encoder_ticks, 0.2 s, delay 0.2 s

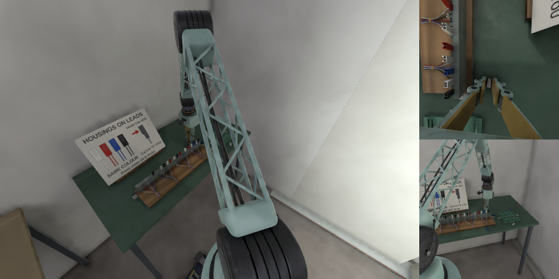R joints 34 56 92 3 33 -120, 736 -467 24, 0 3 -100, 99 -11 0, 19. Torso joints 181. Camera 35 147 820, 49 -58 -64, -76 -64 0
2436,2684,3093,2078,2426,679,19,181

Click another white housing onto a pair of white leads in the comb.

2517,2747,2958,2310,2671,440,19,181
